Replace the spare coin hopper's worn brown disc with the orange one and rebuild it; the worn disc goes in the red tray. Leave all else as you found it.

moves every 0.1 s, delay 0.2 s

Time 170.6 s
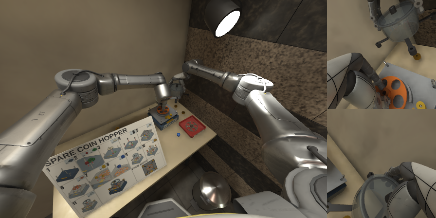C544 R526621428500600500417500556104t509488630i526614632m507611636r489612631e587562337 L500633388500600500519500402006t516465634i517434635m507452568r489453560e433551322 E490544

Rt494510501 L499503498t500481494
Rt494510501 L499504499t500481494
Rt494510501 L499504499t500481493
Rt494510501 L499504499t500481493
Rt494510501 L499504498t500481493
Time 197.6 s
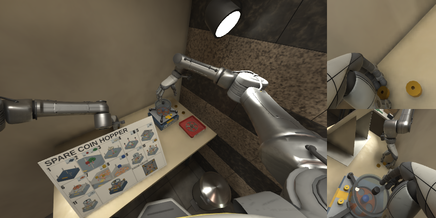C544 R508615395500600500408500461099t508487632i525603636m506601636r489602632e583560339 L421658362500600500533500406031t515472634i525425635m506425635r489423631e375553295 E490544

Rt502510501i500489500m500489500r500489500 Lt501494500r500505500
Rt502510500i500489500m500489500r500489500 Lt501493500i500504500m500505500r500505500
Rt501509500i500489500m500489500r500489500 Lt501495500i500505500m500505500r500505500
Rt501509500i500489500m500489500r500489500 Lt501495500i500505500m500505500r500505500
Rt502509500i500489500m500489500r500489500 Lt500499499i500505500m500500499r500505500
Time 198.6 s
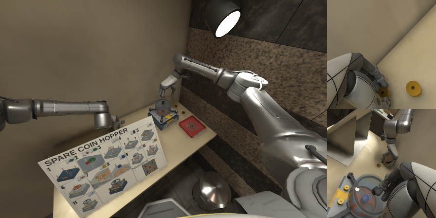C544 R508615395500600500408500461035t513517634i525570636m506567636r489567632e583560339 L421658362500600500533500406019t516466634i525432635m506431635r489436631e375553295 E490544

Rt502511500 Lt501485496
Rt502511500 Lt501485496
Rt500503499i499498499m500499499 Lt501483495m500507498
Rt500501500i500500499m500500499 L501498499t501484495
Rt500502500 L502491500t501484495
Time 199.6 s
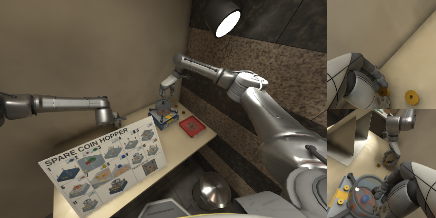C544 R508615395500600500408500461004t517540633i524559634m506562634r489564632e583560339 L426651365500600500531500405018t516465634i525432635m507430636r489437631e376550296 E490544

Rt501517494i498491497m499495498 L548474527500508500500t501485496e533491524
R500500498t499498501i500502501m500501501 L548475526500508500500t501485496
R500505499m500503501 L549474526500508500500t501485496
R500513500 L549475526501509499500t501484495
R500516499 L550479524501508499500t501484495
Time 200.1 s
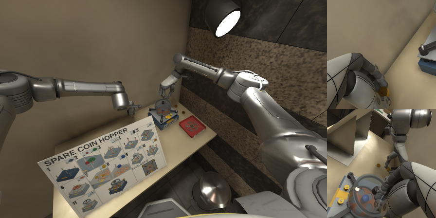C544 R508615395500600500408500461000t518544632i524560634m506561634r489564632e583560339 L450638379500600499517499402018t516466634i525432635m507430636r489437631e391544308 E490544

R500513499 L548484521501507500500t501482494i498509497m500508496
R500510499 L541489514501505500500t501480493i498510497
R500513498 L531496508500503500500t502478492i498512496m499509496
R500514499 L516500504500502499500t501478492
R500514499 Lt501485495i499509497m500508497
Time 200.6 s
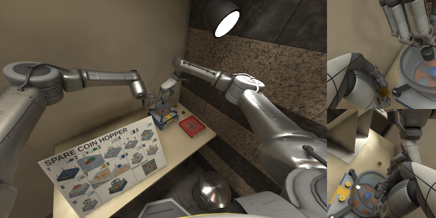C544 R507620396500600500408500461009t516538634i525563635m506564635r489564632e581563340 L474630390499600499505500400018t516465634i525432635m507430635r489437631e409543317 E490544

Lt500486496i499508498m500507498
Ri500501500 Lt500486496
Lt500485496
Lt500485495
L499501501t500485495
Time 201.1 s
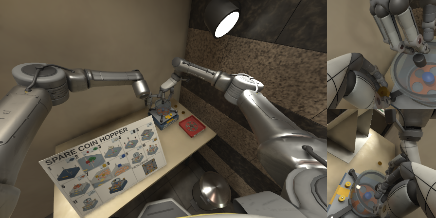C544 R507620396500600500408500461010t516538634i525563635m506564635r489564632e581564340 L477630392500600500504500400018t516466634i525432635m506430636r489437631e413544319 E490544

Lt500485495
Rt500499501i501501501 L499501501t500485495
Lt500485495
Lt500485495
Lt500485495
Lt500485496
L500501500t500485496
L500503500t499485496
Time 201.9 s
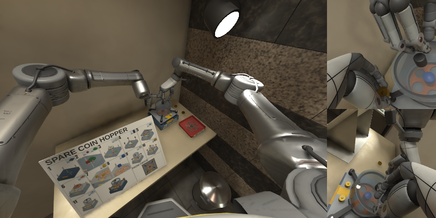C544 R507620396500600500408501461009t516538634i525563635m506564635r489564632e581564340 L476631392500600500504500400018t516465634i525432635m506430636r489437631e413544319 E490544

Ri500502501 L500504500t499485495
L500503500t499485495
L500502500t499485495
L499502500t499485495
Ri500503500 L499502500t499485495
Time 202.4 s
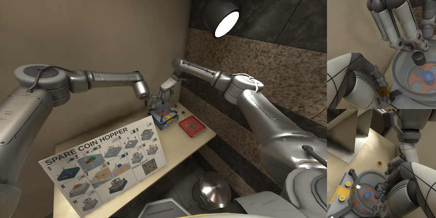C544 R507620396500600500408500461009t516538634i525563635m506564635r489564632e581564340 L476632392500600500504500400018t516465634i525432635m506430636r489437631e413545319 E490544

L499502501t499485495
L500502501t499486496
L500503500t499486496
Rt499497501i500502501 L499503500t499485496
L499503500t499485495
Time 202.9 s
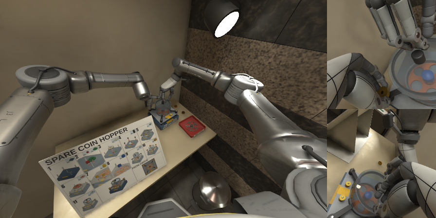C544 R507620396501600501408501461009t517539634i525564635m506564635r489564632e580564340 L476633392500600500504500400018t516465634i525432635m506430636r489437631e413546319 E490544

Lt499485495m500507497
L499502500t499485495
Lt498485495
Rt499497501 Lt498485496
Lt499484495i499509497
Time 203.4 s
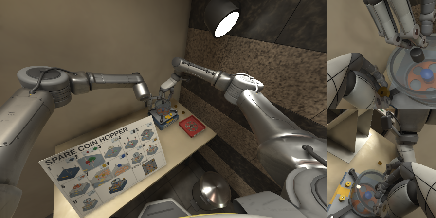C544 R507620396501600501408501461009t517538634i525564635m506564635r489564632e580564340 L476634392500600500504500400018t516466634i525432635m506431635r489437631e413547319 E490544

Rt499496501 Lt499482494i499510496m500508497
Lt499490497i499506498m500504498
Lt500499500i499500500m500501500
L499500500t500501500i500499500m500499500r500499500
Li500499500
Lt500501500i500499500m500499500r500498500
Li500499500m500499500r500498500
Lt499504500i500495500m500495500r500495500
Rt499496502i501502502 Lt498510499i500491500m500492500r500489500
Lt499508499i500493500m500494500r500488500
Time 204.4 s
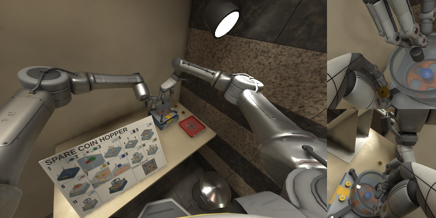C544 R507620396501600501408501461009t516538634i525563635m506564635r489564632e580564340 L476634392500600500504500400023t515468635i525429635m506428635r489435631e413547319 E490544

Lt499505500i500497500m500498500
Rt499496501i501504501
hold
L494501497
L482503488
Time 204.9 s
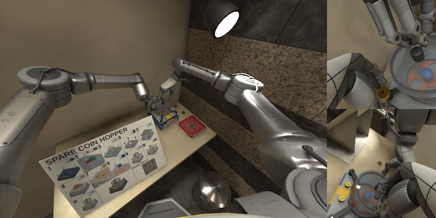C544 R507620396500600500408501461009t516538635i525562636m506564635r489564632e581564340 L476634392500600500504500400038t514477634i525422635m506422635r489422631e413547320 E490544

Ri501504500 L477503484
L485503489
Rt499495500i500504500
hold
hold
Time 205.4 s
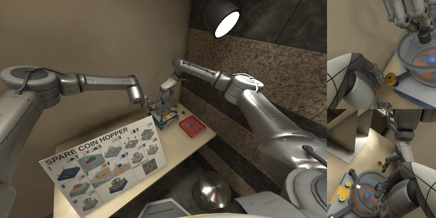C544 R507620396501600501408501461010t516538635i526564635m506564635r489564632e581564341 L470635387501600500504500400038t514476634i525422635m506423635r489422631e407545317 E490544

R501514499t499497501
Rt500508498i499497499m500498499 L503500500
Rt502517494i499492497m500495498 L521500501
Rt502524491i498488495m500494497 L540500504
Rt502521492i499491497 L538500518
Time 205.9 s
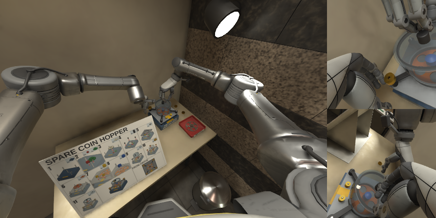C544 R507620396500600500408501461009t517538634i525564635m506563635r489564632e581564340 L471635387500600500504500400038t514476634i524422635m506423635r489422631e407545317 E490544

Rt500513495m500499500 L517500533i501508500
Rt500511495 L485499528i500502500
Rt500511496 L463499509501500500500
Rt500508497i499496499 L462500484i500499500
Rt499505499i499498500m500501501 L481500467t502489499
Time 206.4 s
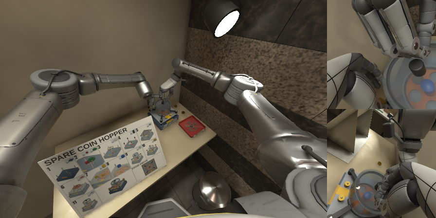C544 R506621396499600500408499461000t519549630i524558632m506558632r489564632e580564340 L478635396500600499504499400046t513485635i525423636m506422636r489422631e417549320 E490544

Rt499501500i500500501m500502501 L515500472t501496500
Rt499499501i500501502m500503502 L539500490t500499500
Rt499497502i500502502m500504502 L537501516i500504499
Rt499496502i500504502 L515501533i500508499
Rt499495502 L483500529i500502500
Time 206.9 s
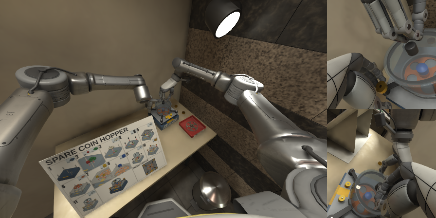C544 R507621396500600500408500461000t518547631i524557633m506558633r489564632e581564340 L480635389500600500505500400041t514475634i525420636m505417637r489422631e413546319 E490544

Rt498494502 L463500509
Rt498493502i501504502m500503501 L462500485i500499500
L480500467t502490499
Rt498493502 L515500471
L540500490t500499500
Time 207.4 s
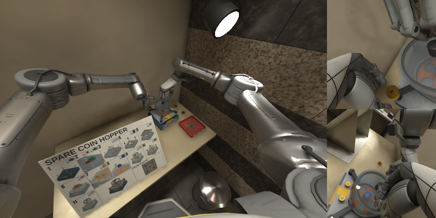C544 R507621396500600500408500461000t518546632i524558633m506560634r489564632e581564340 L471635392500600500504500400039t514477635i525423636m506422636r489422631e411548318 E490544

L538500516
Rt499496501i500504501 L516501533t500501500i501508499
Rt499498501i500503501m500501501 L483500529i500502500
Rt499499501i500502501 L462500510
Rt499502500i500499501m500499501 L462500485
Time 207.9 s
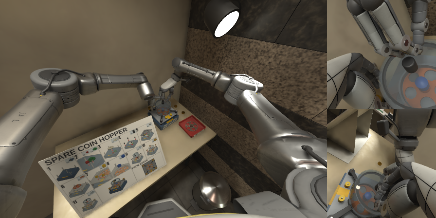C544 R506621396499600500408499461000t518546632i524558633m506561634r489564632e580564340 L480635396499600499504499400038t514476634i525423635m506422636r489422631e418549321 E490544

Rt500506498i500497500m500498500 L481500467t502490499
Rt500504499i500499500m500499500 L516500471t501497500
Rt499501500i500501501m500501501 L540500491
Rt499499501i500503501m500502501 L538500516
Rt499497501i500504501 L516501533i501508499
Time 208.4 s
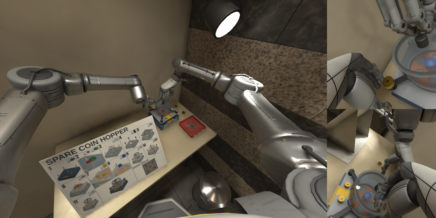C544 R508621396500600500408500461000t518546632i524557633m506560634r489564632e582564340 L475635388500600501505501400041t514476634i524415636m506423636r489422631e410546318 E490544

Rt499496501m500503501 L483500529i500501500
Rt499494502 L463500510
Ri501503502 L462500485
Rt499497501i500502501m500501501 L481500467t502489499
Rt499499501i500501501 L515500471t501497500
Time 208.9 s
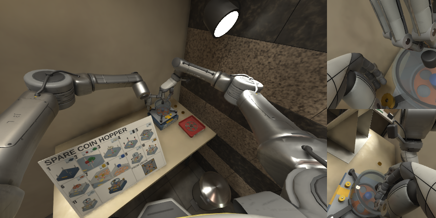C544 R507621396499600500408499461000t518546632i524559633m506561634r489564632e580564340 L472635396500600500505500400043t513481635i525423636m506422636r489422631e414549320 E490544

Rt499498501i500502501 L540500491
Rt499498501 L537501516t500501500
Rt499497501i501503501 L516501533i501508499
Rt499496501 L483500528i500502500
Rt499495502i501503502m501502501 L463500510
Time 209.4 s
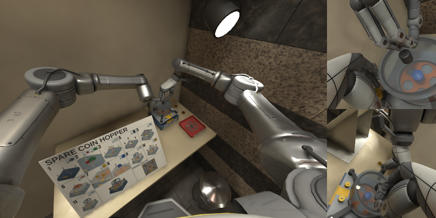C544 R507620396499600500408500461000t518546632i524558633m506561634r489564632e580564340 L481635392499600500504500400038t514476634i525422636m506421636r489422631e416548320 E490544

Rt499496501i500503501 L462500485i500499500
Rt499500501i500501501m500500501 L481500467t502490499
Rt499500501 L516500471t501497500
Rt499501500i500501501 L540499491
Rt499500501 L538500516
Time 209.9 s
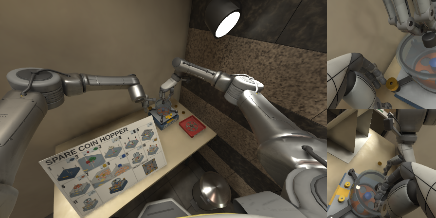C544 R507621396500600500408500461000t518545632i524558633m506561634r489564632e582564340 L471635388500600500504500400038t514476634i525422636m506423636r489422631e409547318 E490544

Rt499498501i500503501m500502501 L516501533i500508499
Rt499496501 L484500529i500502500
Ri501503501 L463500510
Rt499494502 L462500485
Ri501504502 L478500467t502490499
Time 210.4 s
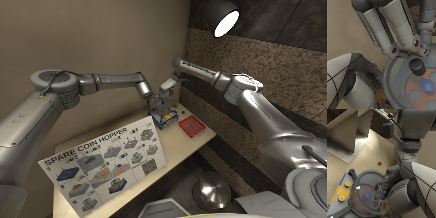C544 R506620396499600500408499461000t518546632i524559634m506561634r489564632e580564340 L477635397500600499504499400046t513484635i525423635m506422636r489422631e417550321 E490544

Ri500503501 L494500471
L500500487t500499500
Ri500504501 Lt500501500
Rt499494502
Rm500502501 Li500499500
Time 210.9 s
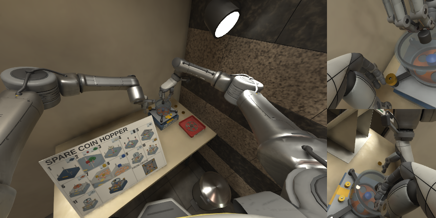C544 R507620396500600500408500461000t518546632i524559633m506561634r489564632e581564340 L470635387500600500504500400037t514475634i525423636m506423636r489422631e406546317 E490544

Ri501503502
Rt499495501
Rt499496501i501502501
hold
L501500500
Rt499501501i500501501m500500501
Rt500506499i500498500m500499500
Rt500507498 L510500500
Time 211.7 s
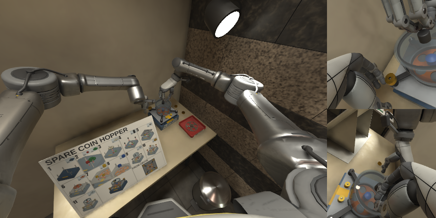C544 R507621396500600500408500461000t518545632i524558633m506561634r489564632e581564340 L470635387500600500504500400038t514476634i525422636m506423636r489422631e407546317 E490544

R502514499t500503499i500499500 L532500501i500501500
R502515499t499499500i500501501m500501501 L541500510
Rt499497501i500503501m500502501 L531501527i501508499
R503516499t499496501 L502500533i500504499
R502516499t499495502i500504502 L471500521
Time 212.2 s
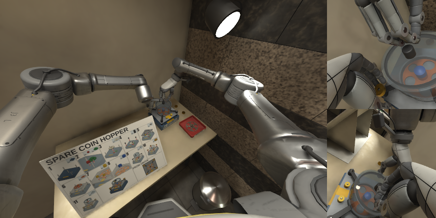C544 R507621396500600500408500461000t518546632i524557633m506559633r489564632e581564340 L481635390500600500505500400040t514476634i525421636m506419636r489422631e415547320 E490544

Rm501502501 L461501497i500499500
Rt499498501i500502501 L468501474t501491500
Rt499500501i500502501m500501501 L498501466t501494500
Rt499499501 L531499481t500498500
Rt499498501 L541500505
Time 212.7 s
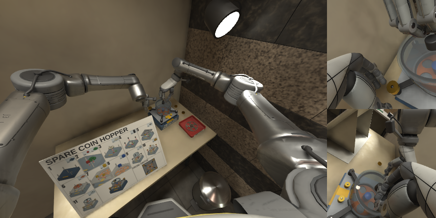C544 R507621396500600500408500461000t518546632i524557633m507560633r489564632e581564340 L471636390500600500504500400038t514477634i525422635m506422636r489422631e410548318 E490544

Rt499497501i501503501m500502501 L529501527t500501500i501509499
Rt499496501 L500500533
Rt499495502i501504502 L471500521
Rt499498501i500502501m500501501 L462501497
Rt499502500i500499501m500500501 L469500475t502491499
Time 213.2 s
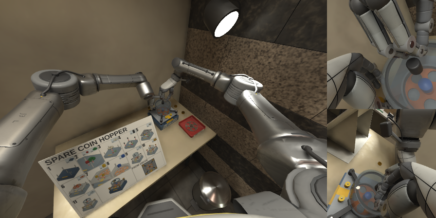C544 R506621396499600500408499461000t518546631i524558633m506561633r489564632e580564340 L479635397500600499504499400042t513480635i524423635m506422636r489422631e418550321 E490544

Rt500506498i500498500m500499500 L499501467t501494499
Rt500505499 L531500480t500498500
Rt499503499i500501500m500501500 L541500504
Rt499500500i500502501m500502501 L531501527t500501500
Rt499498501i500503501 L502501533i501505500
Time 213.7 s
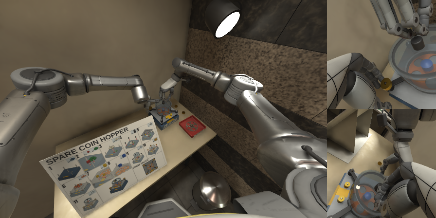C544 R507621396500600500408500461000t518546631i524557633m506559633r489564632e581564340 L477635388500600501505501400042t514475634i524415636m506419636r489422631e411547319 E490544

Rt499499501i500502501 L471500521i501501500
Rt499502500i500499501m500500501 L462500497
Rt499504499i500498500 L469500475t501491500i500499500
Rt499503499i500499500 L499501467t501494500
Rt499501500i500501501m500501501 L531500481t500499500
